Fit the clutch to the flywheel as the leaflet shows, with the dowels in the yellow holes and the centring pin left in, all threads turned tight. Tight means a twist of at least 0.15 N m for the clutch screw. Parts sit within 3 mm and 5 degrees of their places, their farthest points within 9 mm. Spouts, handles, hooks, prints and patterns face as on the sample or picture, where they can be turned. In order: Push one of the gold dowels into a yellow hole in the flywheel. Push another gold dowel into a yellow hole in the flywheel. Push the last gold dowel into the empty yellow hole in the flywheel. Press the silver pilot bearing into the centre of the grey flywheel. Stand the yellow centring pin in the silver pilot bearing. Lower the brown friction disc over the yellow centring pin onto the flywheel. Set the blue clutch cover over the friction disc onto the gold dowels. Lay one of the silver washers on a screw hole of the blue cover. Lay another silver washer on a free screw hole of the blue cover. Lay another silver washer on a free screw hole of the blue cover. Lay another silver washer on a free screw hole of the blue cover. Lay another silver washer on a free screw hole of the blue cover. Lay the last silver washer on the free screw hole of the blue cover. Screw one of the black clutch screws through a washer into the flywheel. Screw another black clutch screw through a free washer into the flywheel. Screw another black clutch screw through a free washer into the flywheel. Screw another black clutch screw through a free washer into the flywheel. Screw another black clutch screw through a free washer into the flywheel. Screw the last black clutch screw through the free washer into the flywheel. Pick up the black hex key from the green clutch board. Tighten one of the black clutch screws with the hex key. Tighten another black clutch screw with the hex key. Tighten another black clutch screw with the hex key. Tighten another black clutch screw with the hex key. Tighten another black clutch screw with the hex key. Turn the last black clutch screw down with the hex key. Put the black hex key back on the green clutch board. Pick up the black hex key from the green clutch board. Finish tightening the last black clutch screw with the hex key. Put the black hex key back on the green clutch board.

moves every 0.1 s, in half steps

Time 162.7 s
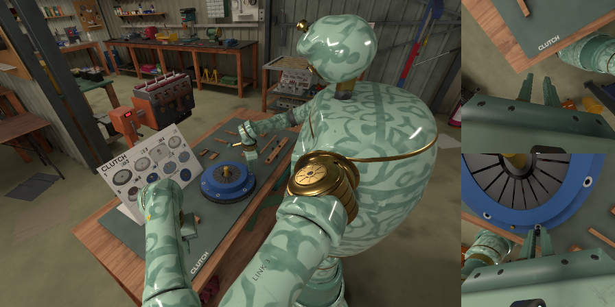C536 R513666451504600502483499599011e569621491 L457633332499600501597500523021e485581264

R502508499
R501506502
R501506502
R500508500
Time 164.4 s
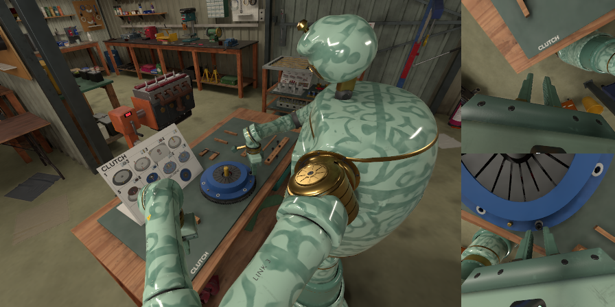C536 R517670450501600501483499599021e574623490 L457633332499600501597500523021e485581264

R490500513
R467500510
R463500500
R479500494501502502500
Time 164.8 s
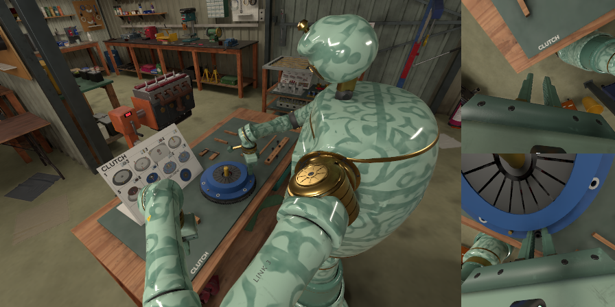C536 R512670451502600500483500599015e571623489 L457633331499600501597500523021e486581264

R506500492e505508493
R533498493
R537498500
R521500506
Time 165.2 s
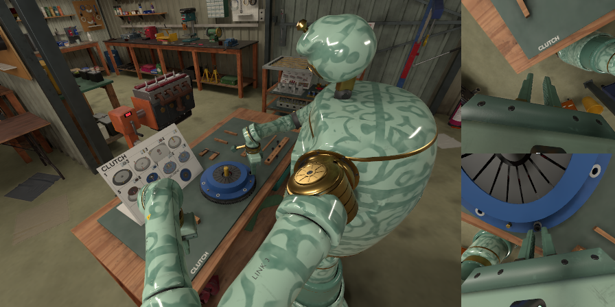C536 R517670451501600501484499599014e575624490 L457633332499600501597500523021e485581265

R494500508
R467500507
R464500501
R481500495
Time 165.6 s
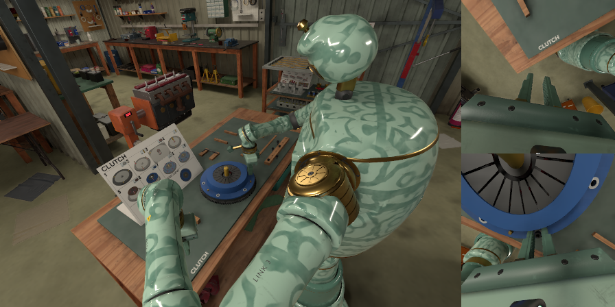C536 R512670451501600500484500599015e572624489 L457633331499600501597500523021e486581264

R506500492
R533500493
R537500500
R521500506
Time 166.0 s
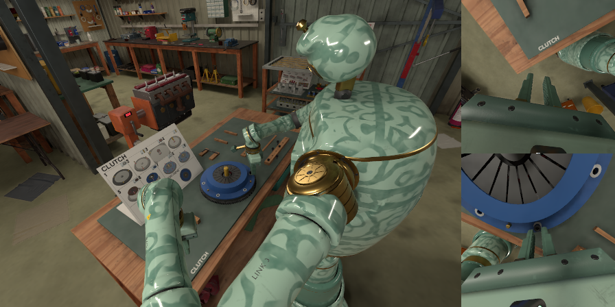C536 R516670451501600501484499599015e574623490 L456633332499600501597500523021e485581265

R495500510
R467500507500500500500
R463500500e471510485
R479500494
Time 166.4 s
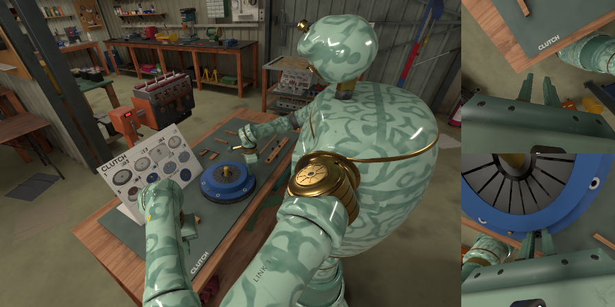C536 R512671451501600500483500599015e572624489 L457633331499600501597500523021e486581264

R506498492
R533498493
R537500500
R521500506
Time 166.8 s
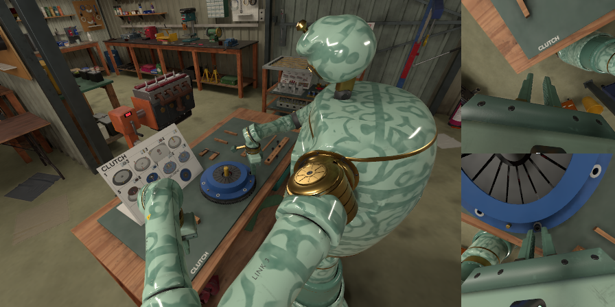C536 R516671451500600501484499599015e575624490 L457633332499600501597500523021e485582265

R495500510
R467500507
R463500500
R479500494
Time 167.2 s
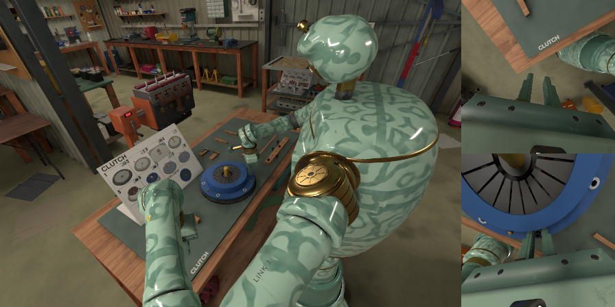C536 R512671451501600500484500599015e572624489 L457633331499600501597500523021e486582264

R506500492
R533500493
R537500500
R521500506
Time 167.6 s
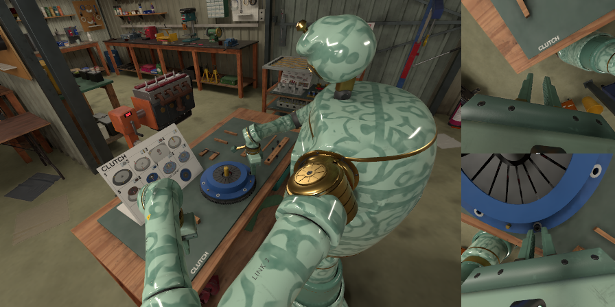C536 R517671451500600501484499599014e574623491 L457633332499600501597500523021e485582265

R495500510e502504496
R467500507
R463500500
R479500494
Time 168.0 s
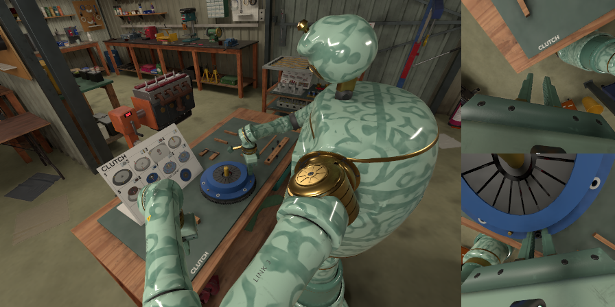C536 R512671451501600500484500599015e572624489 L457633331499600501597500523021e486581264

R506500492
R533500493
R537500500
R521500506
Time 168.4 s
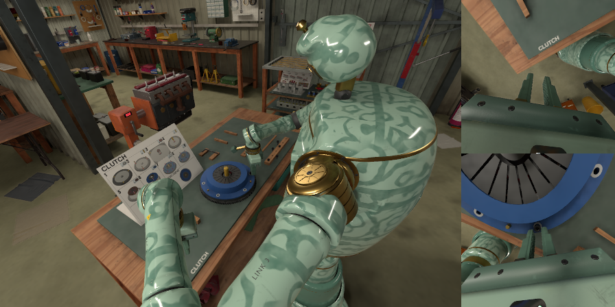C536 R517671451500600501484499599014e575624490 L457633332499600501597500523021e485581265

R495500510
R468500509
R463500500
R479500494
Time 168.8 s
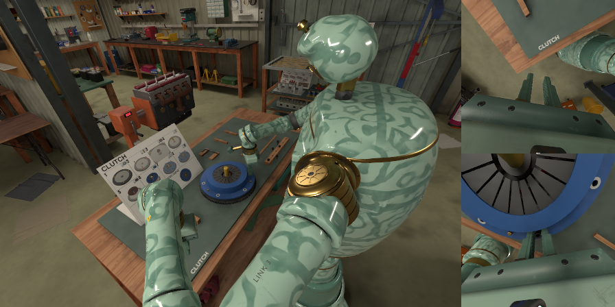C536 R512671451501600500483500599015e572624489 L457633331499600501597500523021e486581264

R506498492
R533498493
R537500500e532502507
R521500506
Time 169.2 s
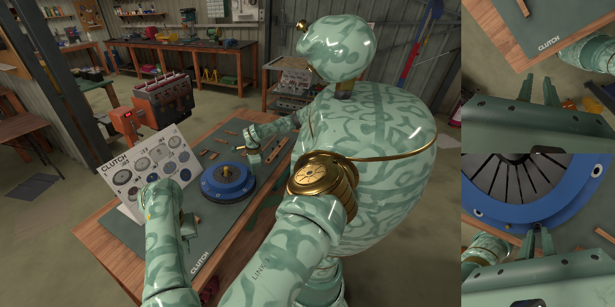C536 R517671451500600501484499599014e575624490 L457633332499600501597500523021e485581265

R495500510
R467500507
R463500500
R479500494
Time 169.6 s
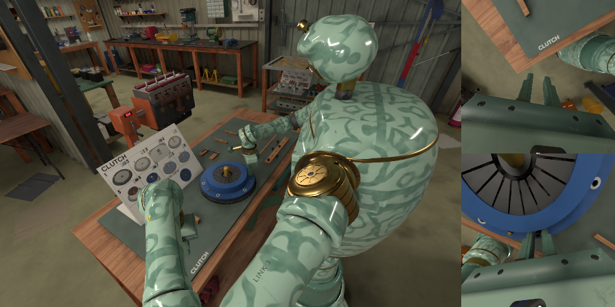C536 R512671451501600500483500599015e572624489 L457633331499600501597500523021e486581264

R506500492
R533500493
R537500500
R521500506
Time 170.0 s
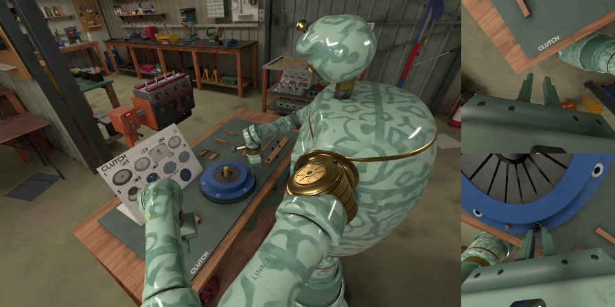C536 R517671451500600501484499599014e575624490 L457633332499600501597500523021e485581265

R494500508
R467500507
R463498500
R479498494
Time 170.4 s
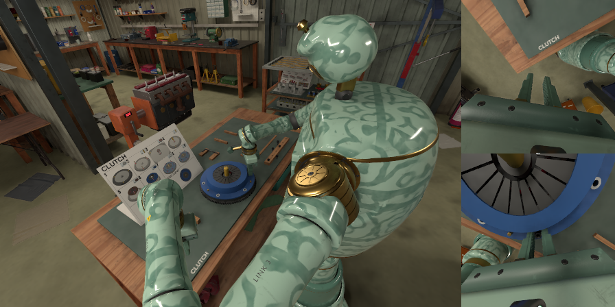C536 R512671451501600500483500599015e572624489 L457633331499600501597500523021e486581264

R506500492e503508495
R533500493e525506502
R537500500
R521500506
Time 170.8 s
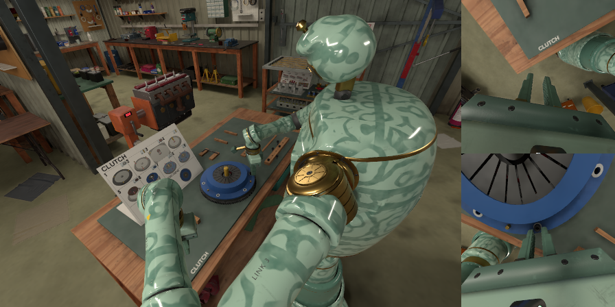C536 R516672451500600501484499599014e575624490 L457633332499600501597500523021e485582265

R496500508
R471500506
R466500503
R478498505
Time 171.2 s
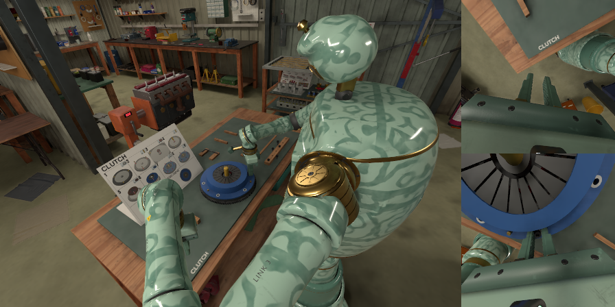C536 R512672451501600500483500599015e572624489 L457633331499600501597500523021e486582264

hold
hold
hold
R503500503503500500506
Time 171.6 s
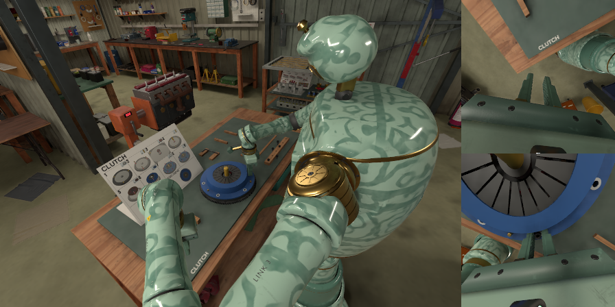C536 R512672451501600500483500599015e572624489 L457633332499600501597500523021e485582264

R507496499503500500509
R508482501
R508466506501498502500
R517462523500492500500
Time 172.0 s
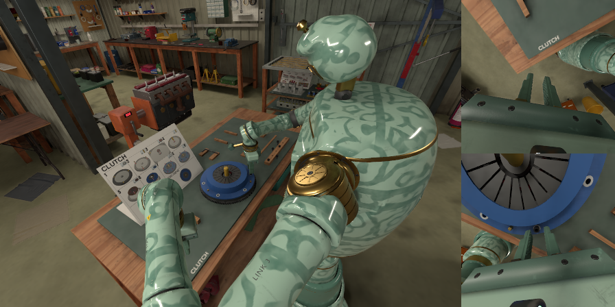C536 R514667452501600501482499598024e572622491 L457633332499600501597500523021e485582265

R529468544500486500500
R541478565500480500500e563472531
R550484578500474500500e578470531
R553490581500474500500e583464530
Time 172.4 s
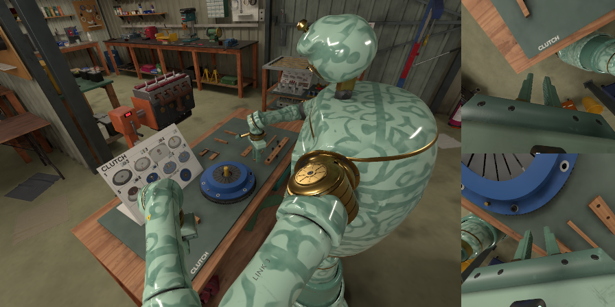C536 R523662467500600501466499594024e584615498 L457633332499600501597500523021e486581264

R553492581500474500500e582456525
R554494583502474499500e581450521
R555498584502472499500
R554502583500472500500
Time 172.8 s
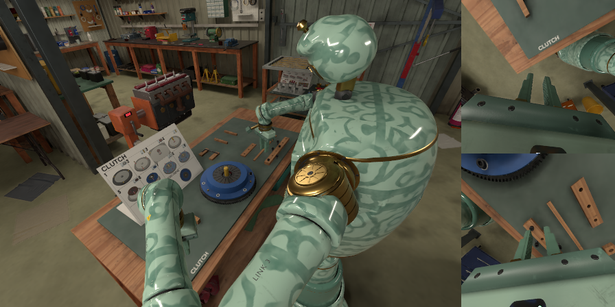C536 R535661485500600501447499585024e602604503 L457633332499600501597500523021e485581264

R554504583500474500500
R554506583502474499500
R553508581502472499500
R553512581500472500500
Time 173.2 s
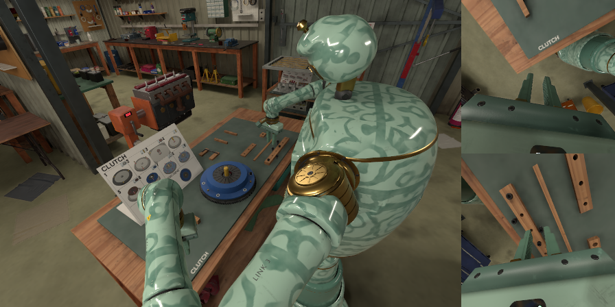C536 R546662501501600501433500574024e614588505 L457633332499600501597500523021e485581264

R551514580500474500500
R549516577500476500500
R544516568500478500500
R534512553500482500500
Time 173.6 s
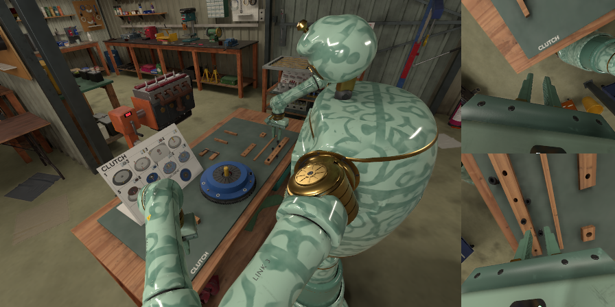C536 R557666519501600501419500559024e617575505 L457633332499600501597500523021e485581264

R524508535500488500500
R511504517502494499500
hold
R500500500
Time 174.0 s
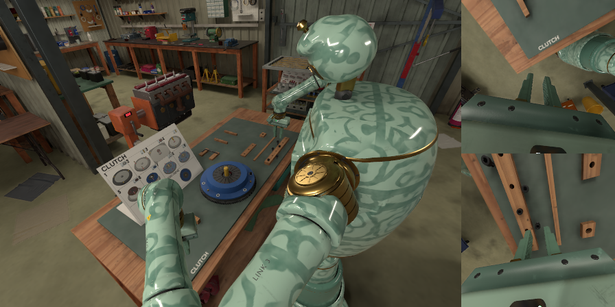C536 R559667523501600501417500556024e617573505 L457633332499600501597500523021e485582264

hold
R502502499
R502514499
R502528499
R502532499
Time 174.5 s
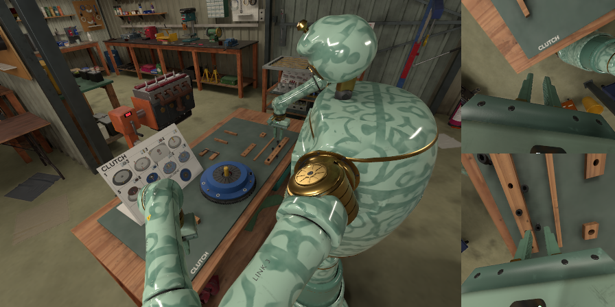C536 R560670523501600501417500556024e617576505 L457633332499600501597500523021e485582264

R500528500
R500520500
R500510500501500502500
R502504499
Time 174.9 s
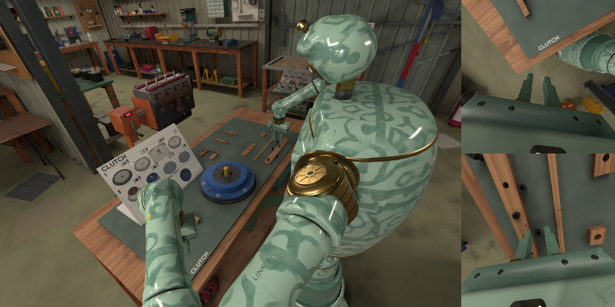C536 R560675523501600501417500556024e617581505 L457633332499600501597500523021e485582264

hold
hold
R500500500500500500475
hold
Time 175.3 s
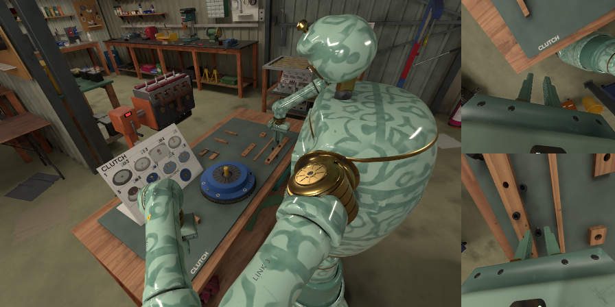C536 R560675523501600502417500556016e617580505 L457633332499600501597500523021e485581264

hold
hold
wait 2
R500486500
R499472498
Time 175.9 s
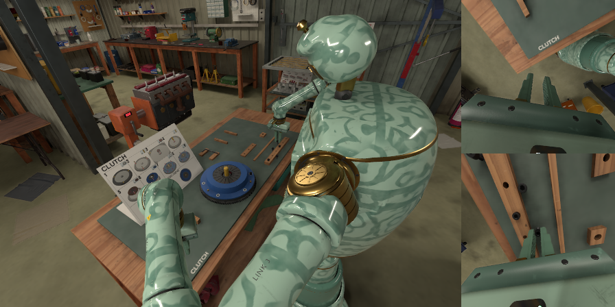C536 R560674523501600502417500556011e617579505 L457633332499600501597500523021e485582264

R494462492
R481456484500498500500
R456458466500494500500
R433464452497490500500
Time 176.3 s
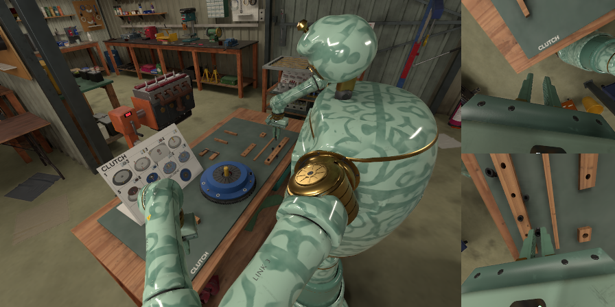C536 R556666520501600502416499555011e617577505 L457633332499600501597500523021e485581264

R420470442497488500500
R416474437500488500500
R414478439501490502500
R413480437500488500500
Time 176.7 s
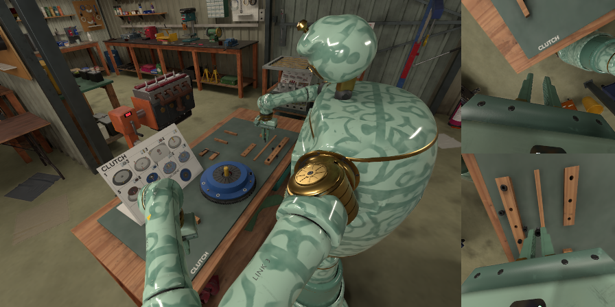C536 R536659505500600501412500547011e608597504 L457633332499600501597500523021e485582264

R415484436500488500500
R415488436500488500500
R413492434500488500500
R413494434501488502500
